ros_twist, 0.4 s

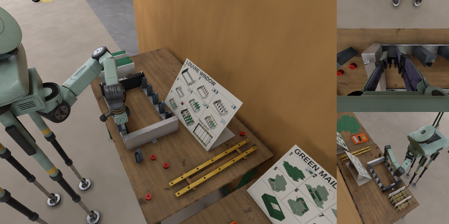R 488 -191 82, 0 0 -100, 1 100 0, 21. Base. Camera 390 -849 871, 32 61 -72, 88 -47 0

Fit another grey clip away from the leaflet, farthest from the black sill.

twist: {linear: {x: 0.000, y: 0.000, z: -0.010}, angular: {x: 0.00, y: 0.00, z: 0.00}}
gripper: {position: 0.000}
cmd_vel: {linear: {x: 0.000, y: 0.000}, angular: {z: 0.000}}
